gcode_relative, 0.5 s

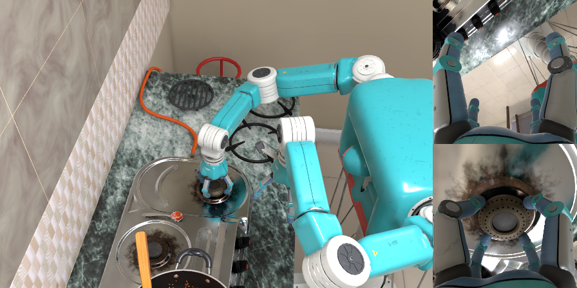R 510 -114 92, -1 0 -100, -83 55 1, 70, tips 0 -43 123, 41 0 123, 0 40 123, -39 0 123. L 347 120 340, 0 0 -100, 0 -100 0, 126, tips 0 73 123, 73 0 123, 0 -73 123, -73 0 123. Base. Camera 549 844 1299, -3 -68 -73, -100 6 -1

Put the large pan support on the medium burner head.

T1 G91 G1 X-6.0 Y-17.2 Z42.8 A0.0 B0.0 C0.8 S118.1
T1 M100 (thumb) 0.0 -23.4 0.2
T1 M100 (index) 25.7 0.0 0.0
T1 M100 (middle) 0.0 25.9 0.0
T1 M100 (ring) -27.9 0.0 0.1
